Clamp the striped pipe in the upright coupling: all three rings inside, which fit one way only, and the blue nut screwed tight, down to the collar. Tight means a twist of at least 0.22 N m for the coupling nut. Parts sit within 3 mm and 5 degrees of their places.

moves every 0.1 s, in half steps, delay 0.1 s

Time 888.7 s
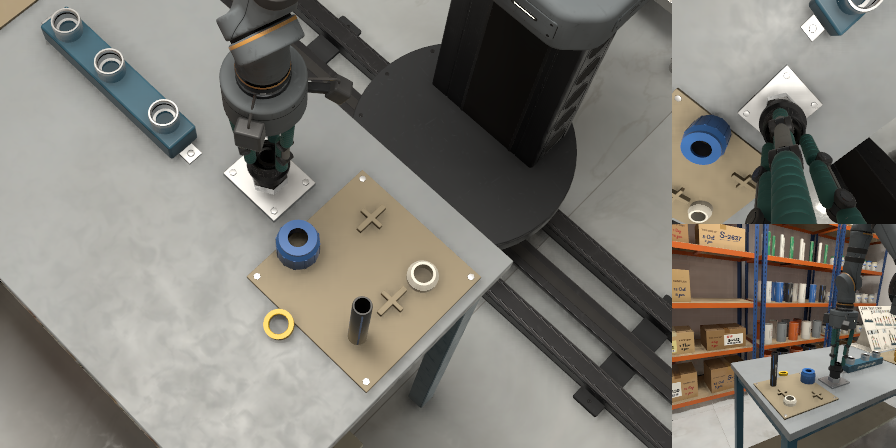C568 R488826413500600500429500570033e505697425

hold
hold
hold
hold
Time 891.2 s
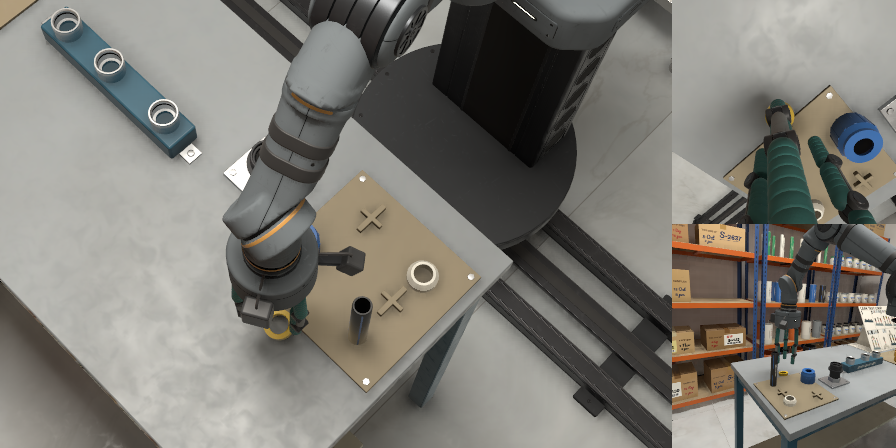C568 R491831362500600500429500571053e514714396

hold
R500506498505500497500
R499514496509500491500
R497522491512500486500
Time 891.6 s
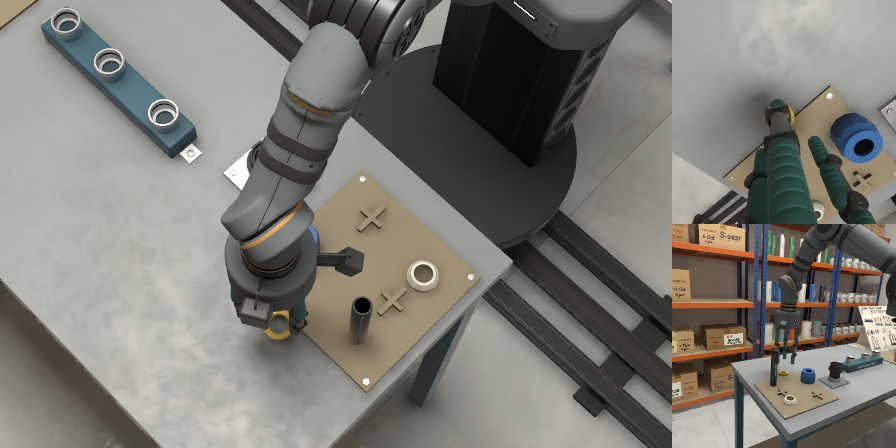C568 R491832361502600502429500570053e512717394

R497530491515500484500
R501540496512500488500
R504546501
R504540503500500498500
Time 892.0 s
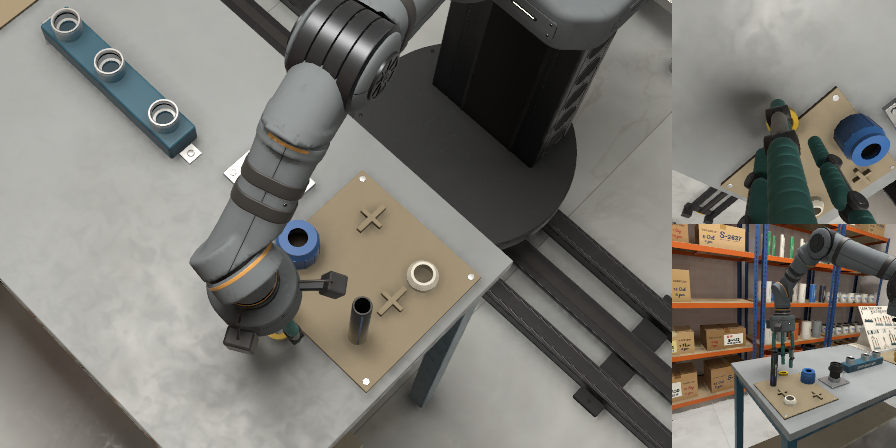C568 R491839360512599512429500571053e508730390

R504528503
R500514500
hold
hold
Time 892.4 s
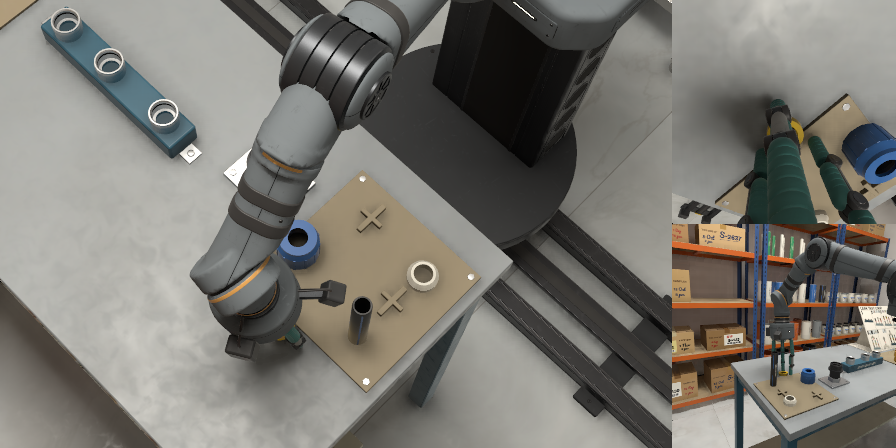C568 R491844361512599512429500571053e507733389

hold
R500500500500500500483
hold
hold
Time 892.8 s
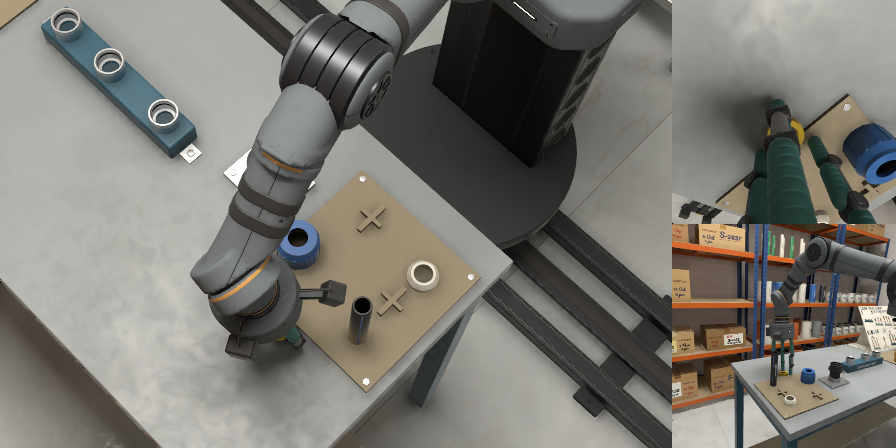C568 R491844361512599512429500571050e507733389

hold
hold
hold
R500496500
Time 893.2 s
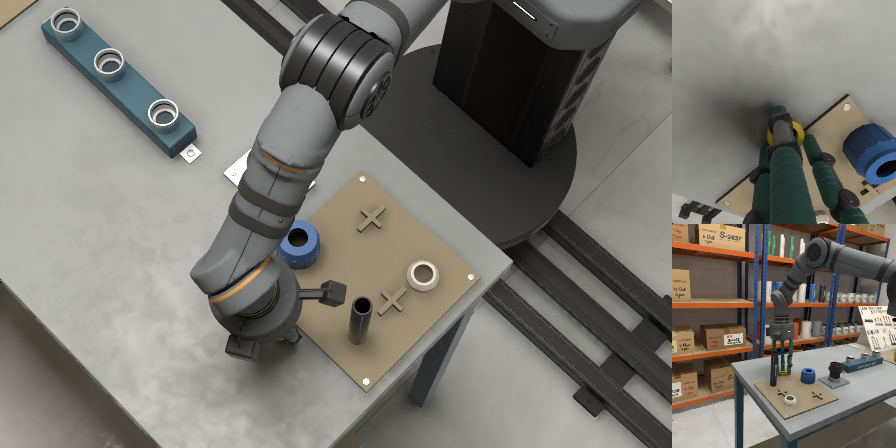C568 R491844361512599512429500571038e507733389

R500476500
R499452504500500502500
R499426518497500504500
R499410534495500505500
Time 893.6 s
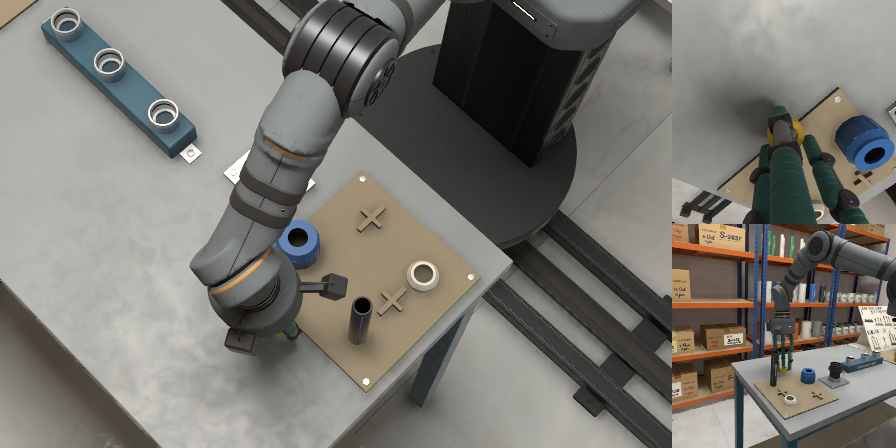C568 R491834362511599510429500571038e509724392

R495416558495500505500
R494432580495500505500
R491454596497500504500
R492470604497500504500
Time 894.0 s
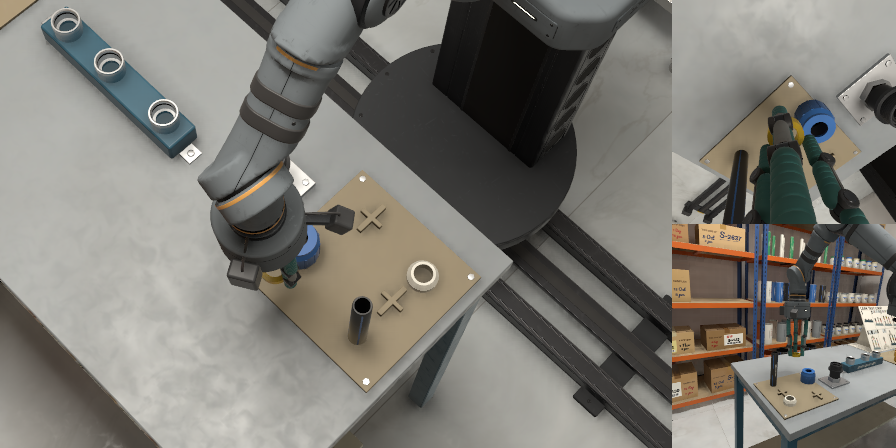C568 R490819378506600505429501570038e512704406

R491486610497500504500
R491498610497500506500
R492506606497500506500
R493512598497500504500
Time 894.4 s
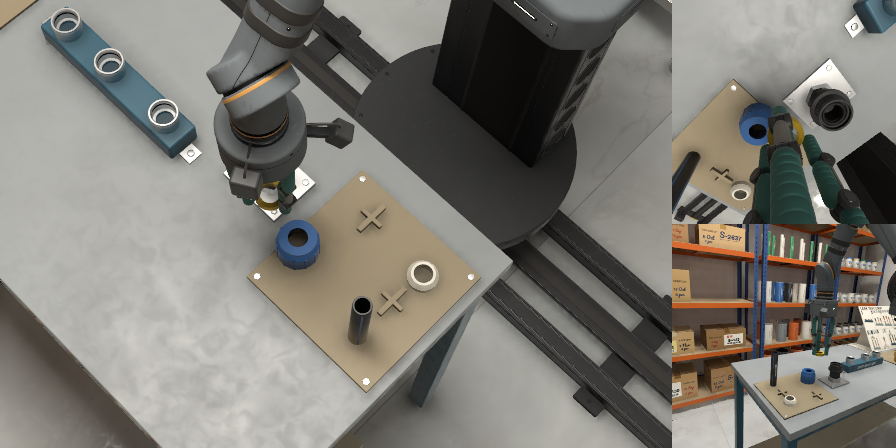C568 R488818401502600501429500570038e511695421

R494512576
R496510552500500502500
R498506524500500502497
hold
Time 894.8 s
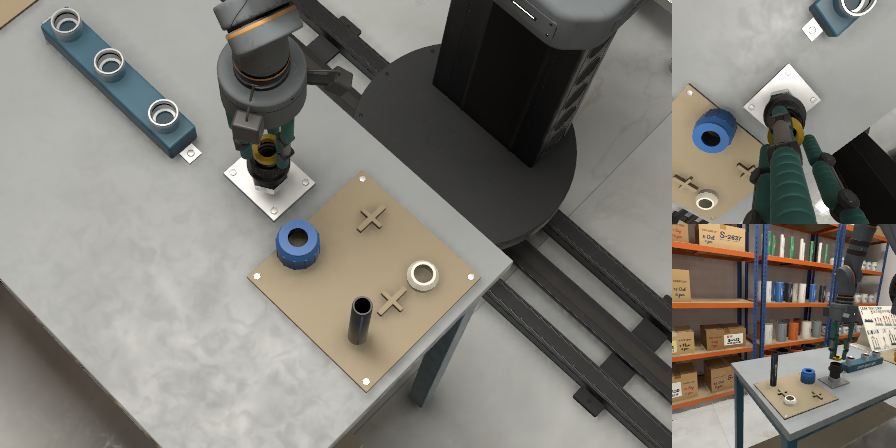C568 R488820413500600499429501570038e509693428

R500500500
R500500500502500500497
R500500500500500500497
R500500500500500500500
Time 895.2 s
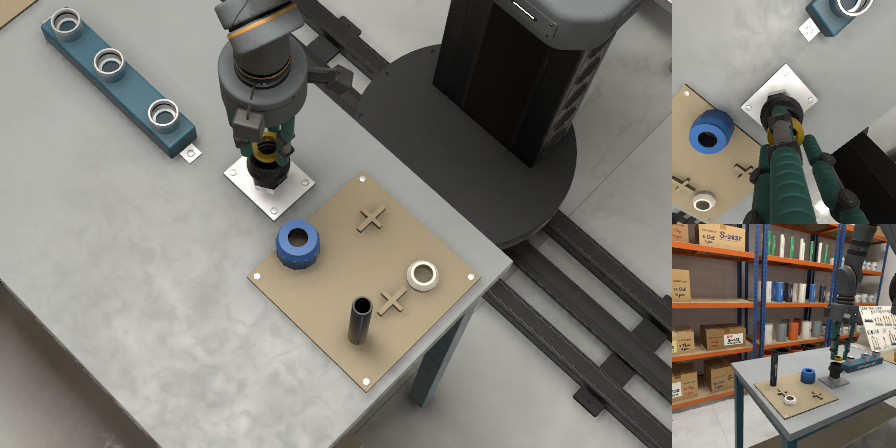C568 R488820413500600500429500570038e509693428

R500500500500500500497
R500500500500500500497
R500500500500500500497
R500502500
R500510500
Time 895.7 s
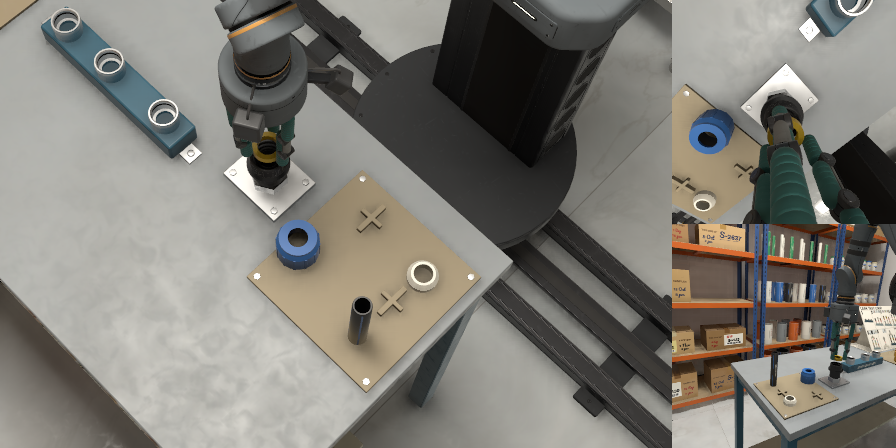C568 R488820413500600500429500570038e509693428

R500520500
R500522500
R500516500
R500512500
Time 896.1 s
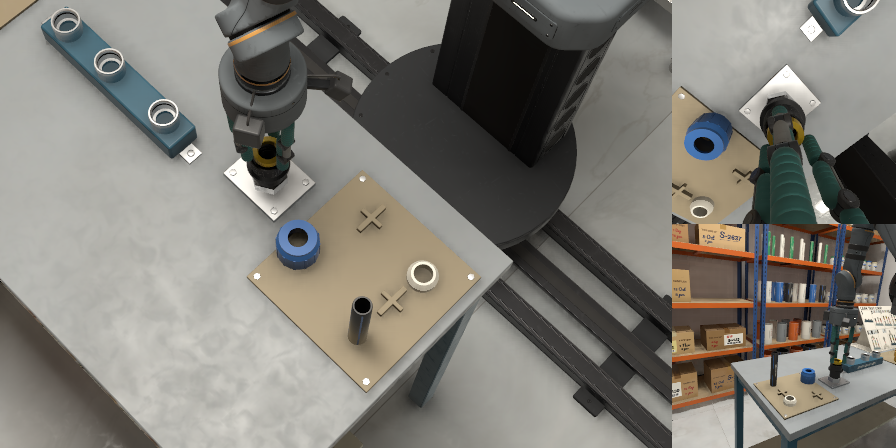C568 R488824413500600500429500570038e506695425

R500512500
R500508500
hold
R500500500
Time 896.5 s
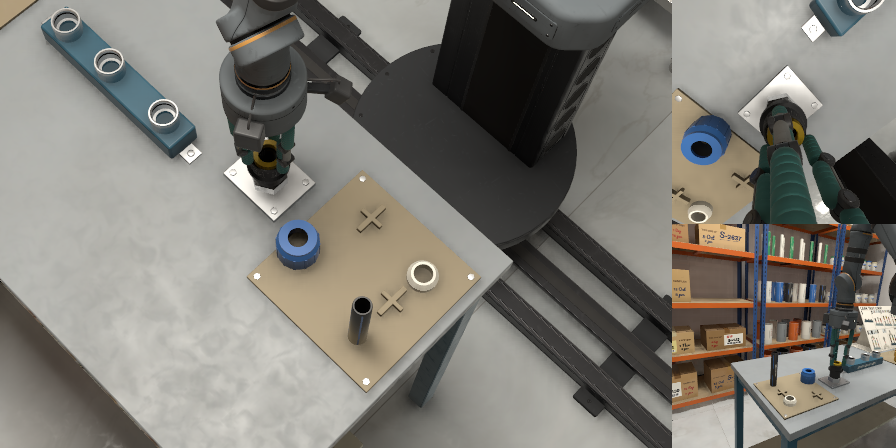C568 R488826413500600500429500570038e504697425

hold
R500500500500500500515
hold
hold
hold
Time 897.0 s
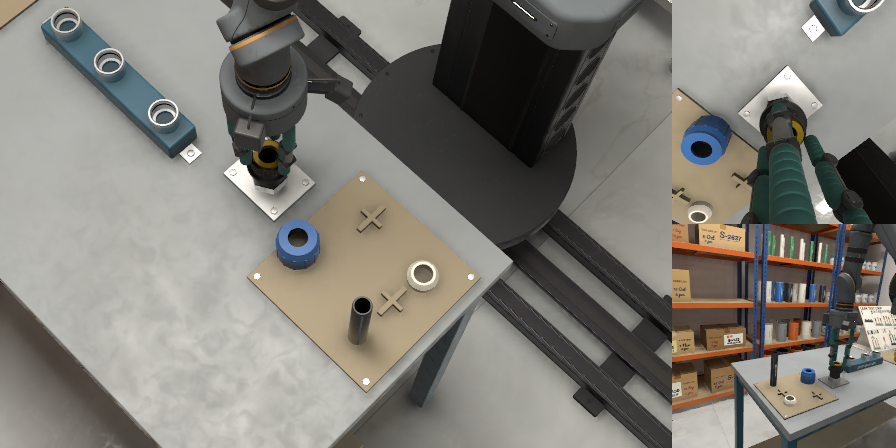C568 R488826413500600500429500570052e504697425

hold
hold
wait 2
R502478498500502500500
R509460493500504500500
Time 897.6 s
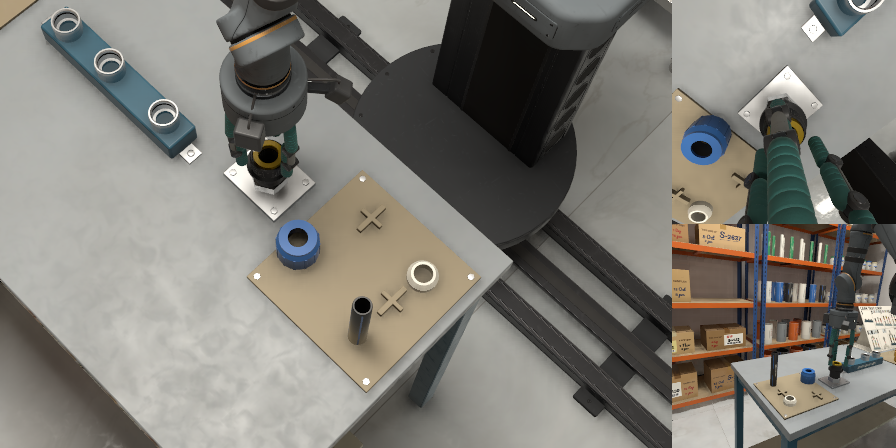C568 R488824413500600500429500571053e506695425

R538462476500508500500
R566476456500514498500
R582492444500516498500
R586504442502516500500
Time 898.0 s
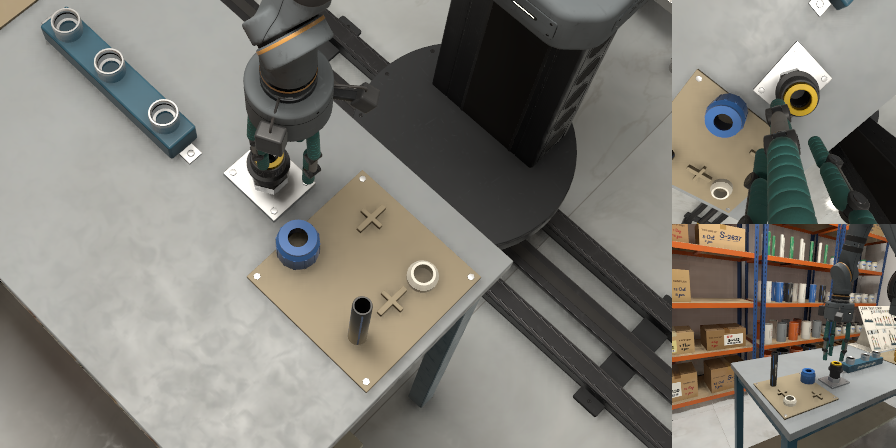C568 R497819406500600500435500576053e515692424

R584512442500518500500
R584518442500518500500
R584522444500516500500
R582524444498516500500
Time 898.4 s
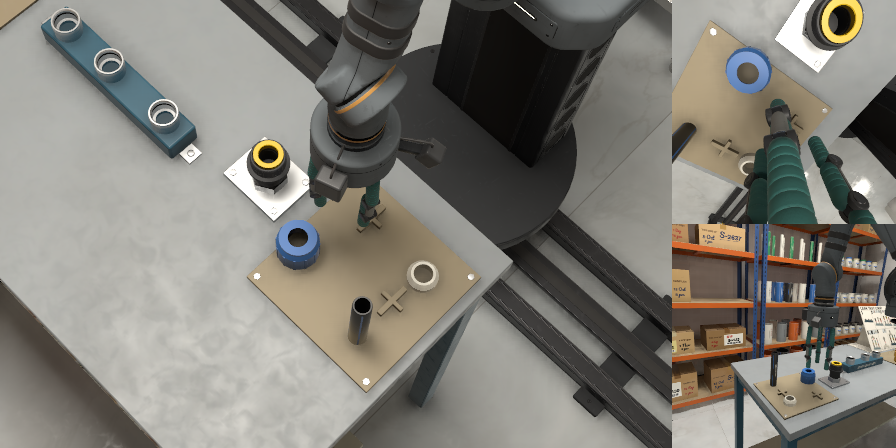C568 R518822392500600501446499584053e531694410

R577528445498516498500
R570530452498516498500
R550528465498512500500
R532522479498508500500
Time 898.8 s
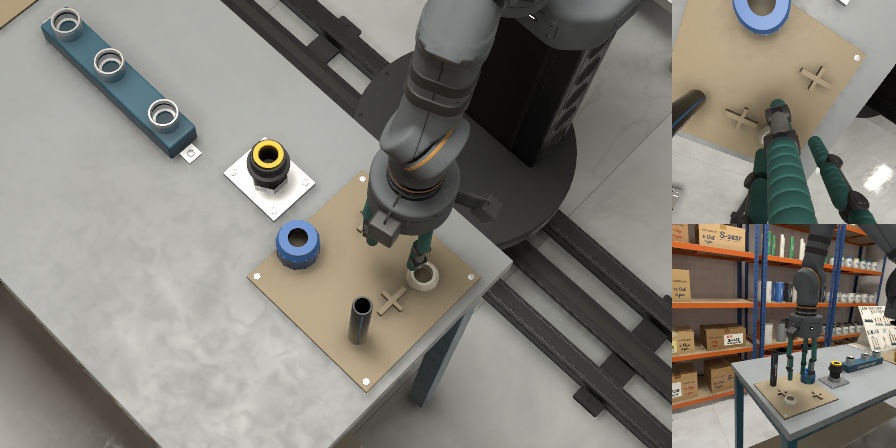C568 R532829382500600500456500590053e541699399

R514512490
R505504497
hold
hold
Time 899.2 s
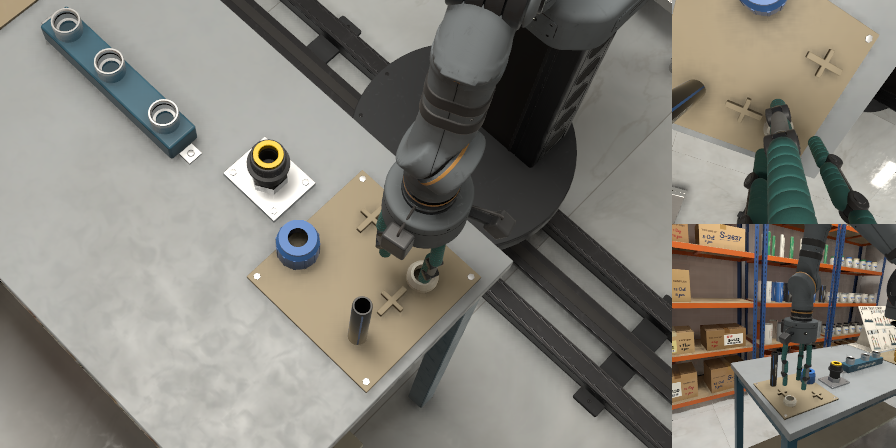C568 R534830380500600500457500590053e542700397

R516514490
R529530484
R524544486
R511548492
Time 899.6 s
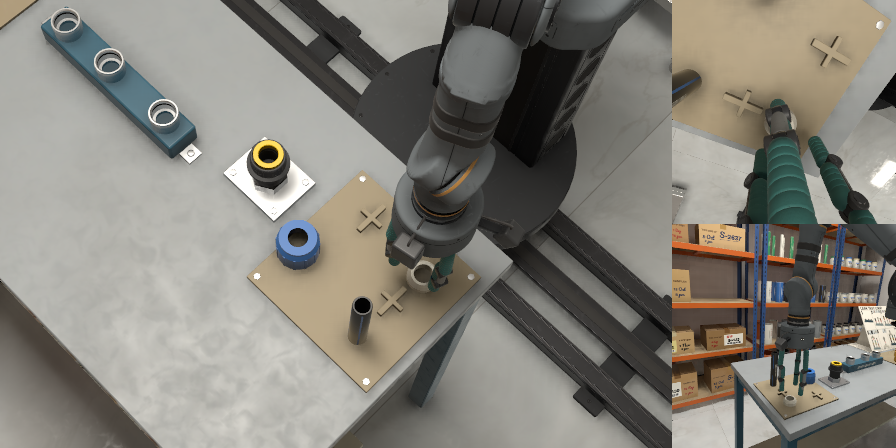C568 R539836378500600500457500590053e544705392

R502544498500500500500
R500536500
R500520500
hold
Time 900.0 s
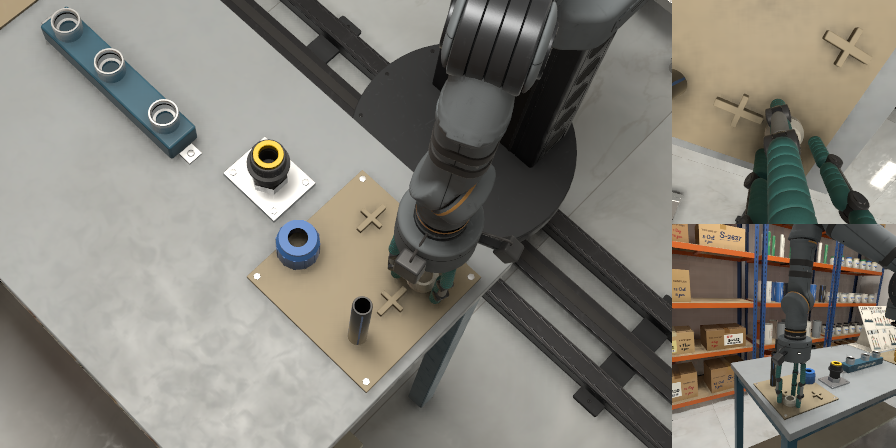C568 R539844378500600500457500590053e542712386

hold
hold
R500500498500500500484
hold
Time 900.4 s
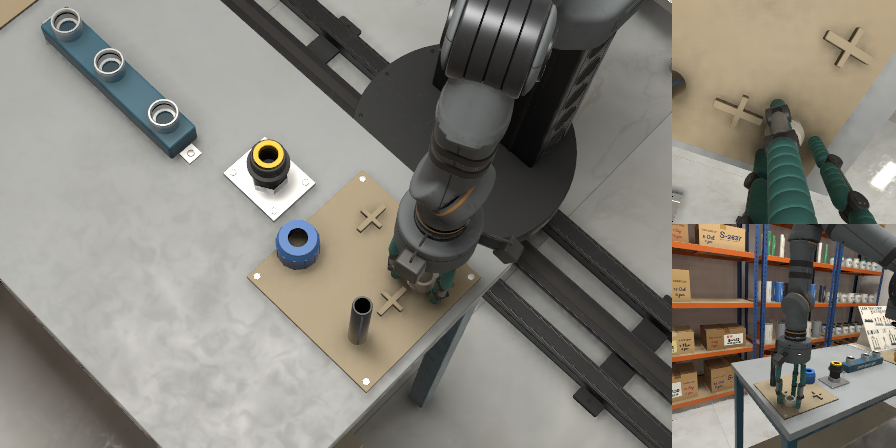C568 R539844378500600500457500590053e542711387

R500500500
hold
hold
hold
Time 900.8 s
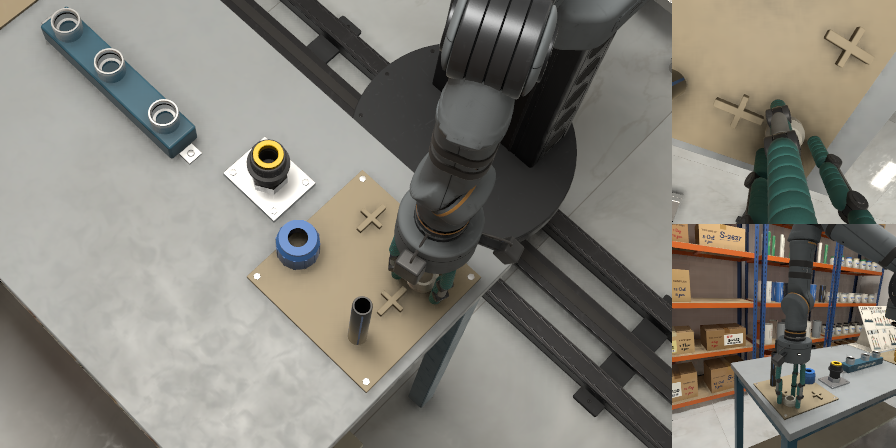C568 R539844378500600500457500590046e542711386

hold
hold
R500496500
R500476500500500500496
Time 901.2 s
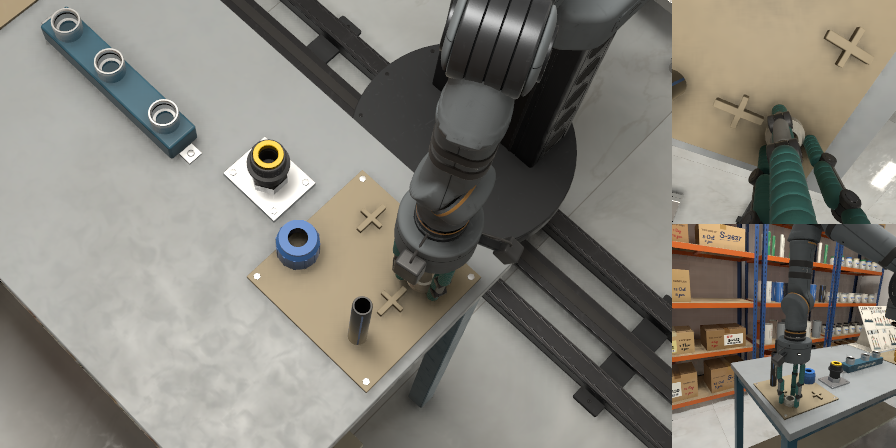C568 R539844378500600500457500590041e543711387

R498452502
R486430510
R473418520
R453420531
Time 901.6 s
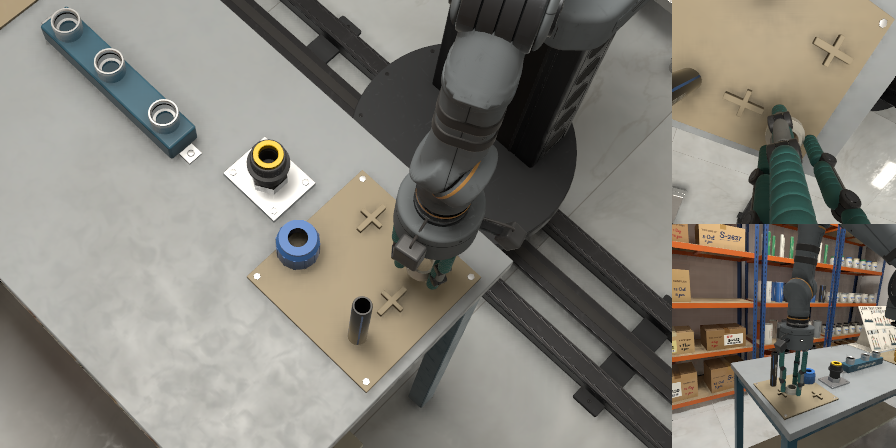C568 R536829380500600499457501590041e543699397

R437432543e478454576
R425450551
R420464556
R412478559
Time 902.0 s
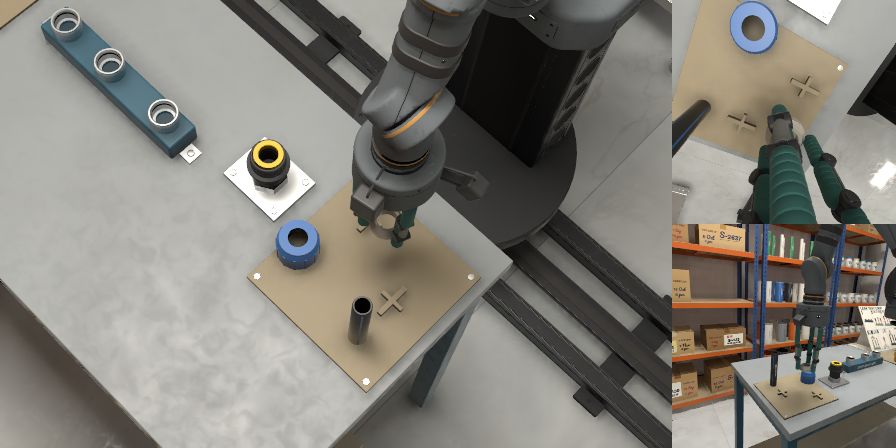C568 R521818390500600499457501590041e536691413

R410488561
R412494561
R414498560
R414504556
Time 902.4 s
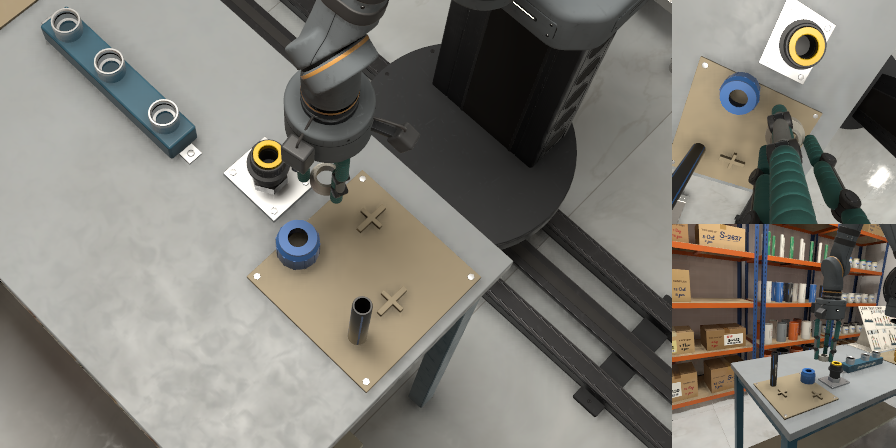C568 R504816402500600500457500590041e526690420

R421508551
R439508541
R461506528
R480504513
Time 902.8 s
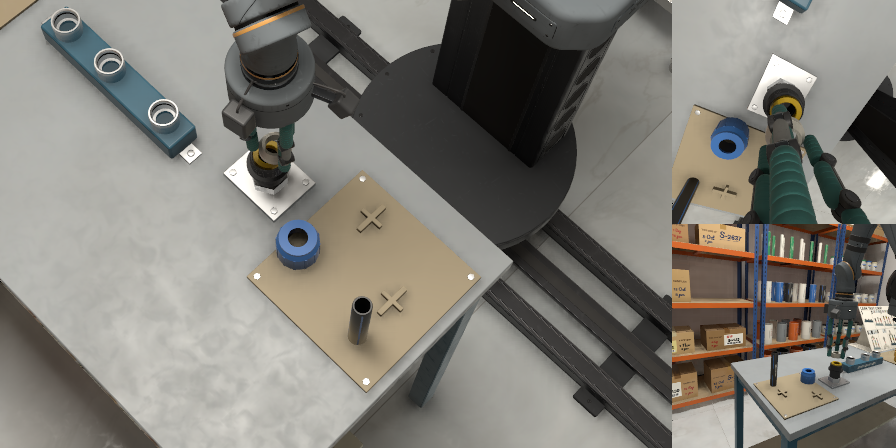C568 R488817413501600500457500590041e513692428

hold
hold
hold
R500512500
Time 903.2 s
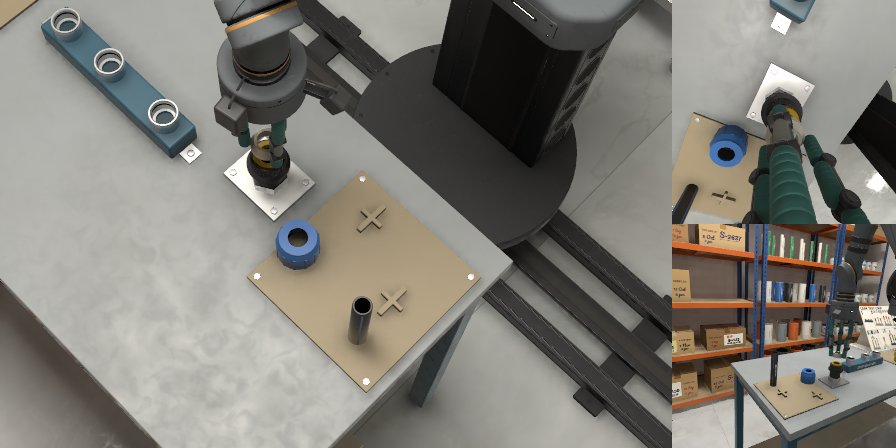C568 R488818413500600500457500590041e512692428

R500526500
R500528500
R502520500
R502514500
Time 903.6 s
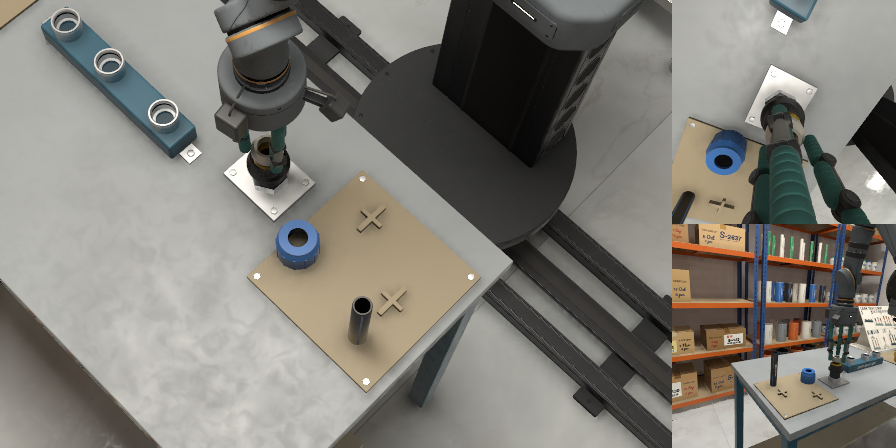C568 R488823413500600500457500591041e508695425

R500514500
hold
hold
hold
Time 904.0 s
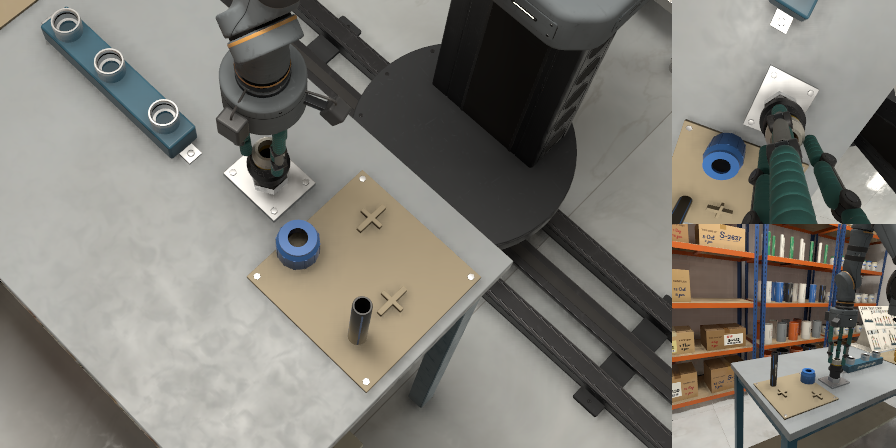C568 R488825413500600500457500590041e507696425

hold
R500500500500500500515
R500500500500500500512
hold
hold
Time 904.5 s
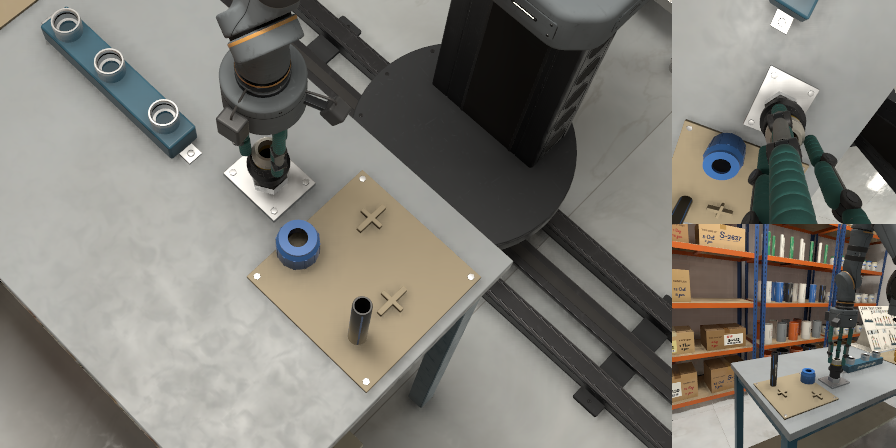C568 R488825413500600500457500590049e507696425

hold
hold
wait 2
R503480494
R506458485
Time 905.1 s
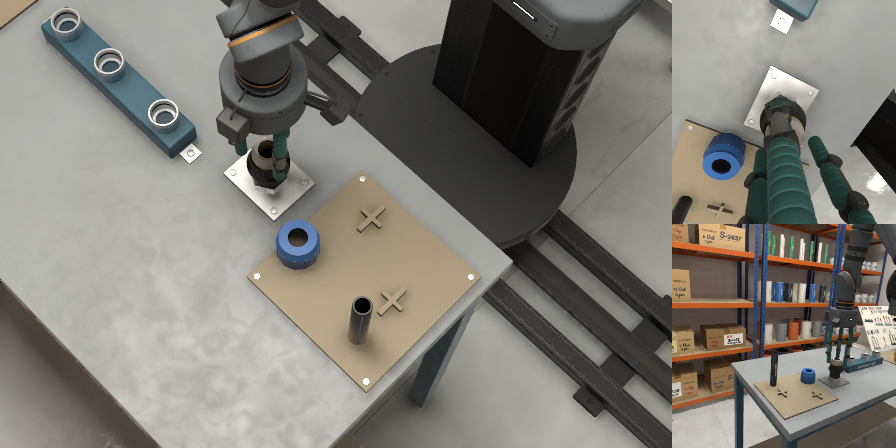C568 R488824413500600500457500591053e508695425

R521452459
R535456431500500500496
R542462413
R544466410500500498489
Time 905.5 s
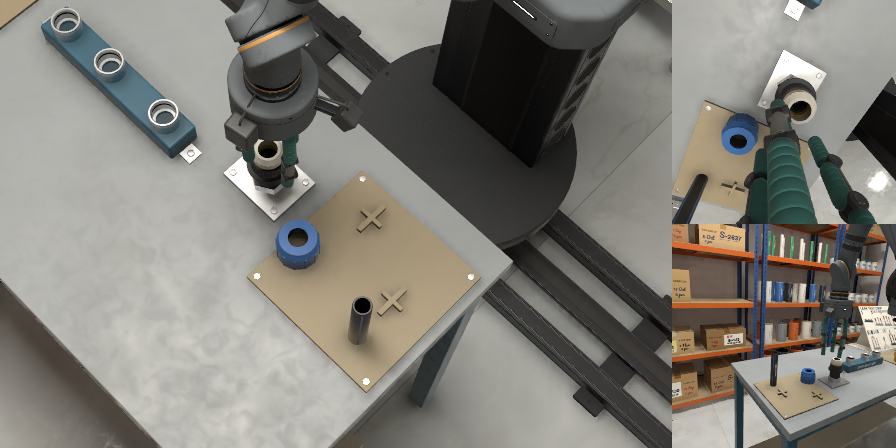C568 R493814402500600500457500590050e520691422

R545468408
R547470408
R547474408
R545478406
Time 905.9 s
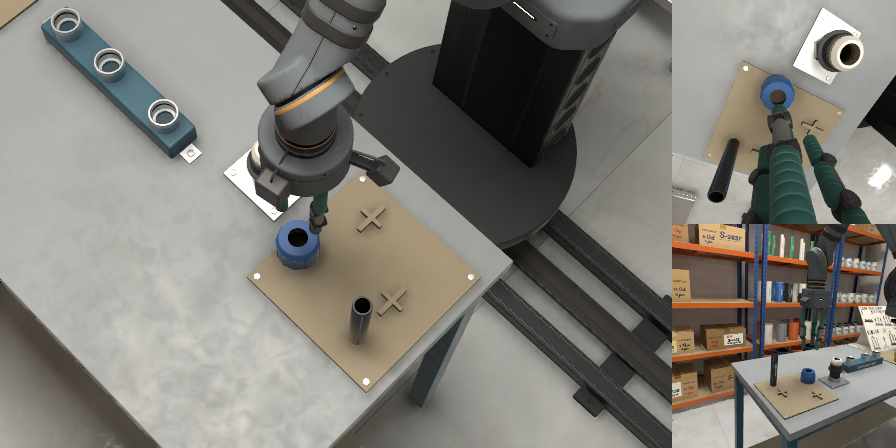C568 R502807382500600501458499591041e529692414

R544482410
R541486417
R530496436
R519504458
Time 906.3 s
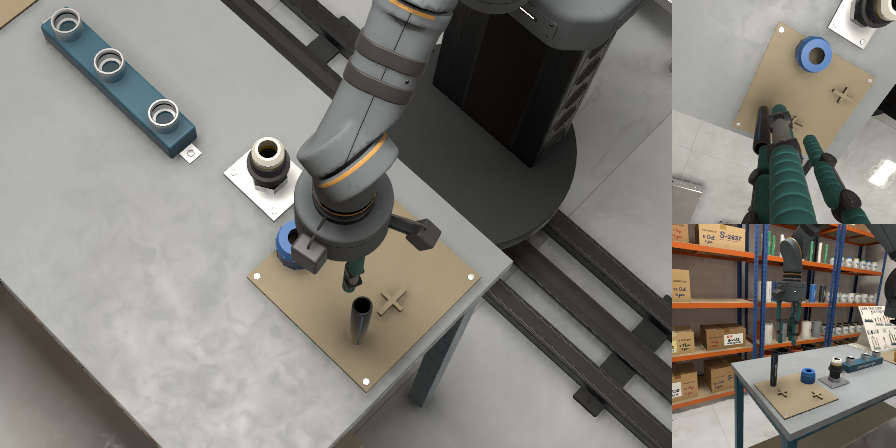C568 R512804363500600501458499591041e534696405

R509504479
hold
hold
hold
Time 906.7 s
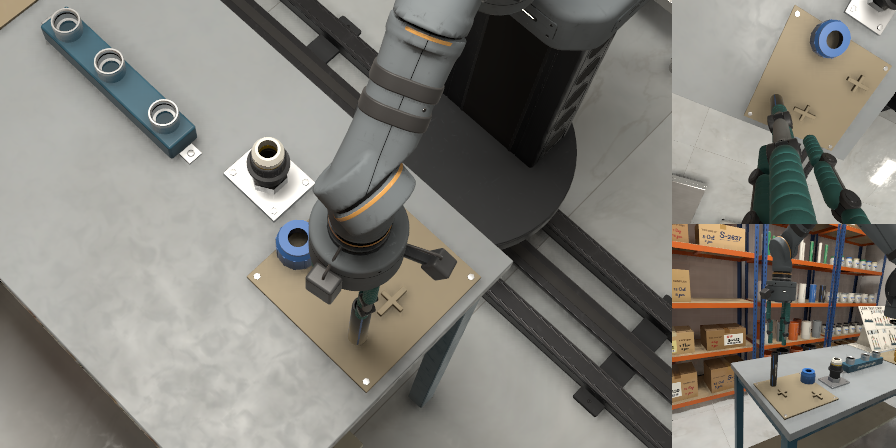C568 R513804359500600500458500591041e535697403

R511512494
R524526490
R522540491
R509548495
